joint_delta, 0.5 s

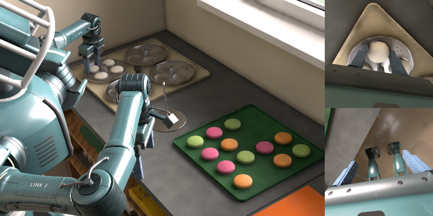R joints 100 16 -78 107 -76 101 -87, 353 -1 994, 0 0 -100, 0 -100 0, 110. L joints 110 125 -103 50 -111 84 87, -71 798 789, -16 6 -99, 35 94 0, 52. Torso joints 309. Base. Camera 668 -983 1824, -21 81 -55, 98 19 -9

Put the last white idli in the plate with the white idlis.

L500500500500500500500512 B500500500
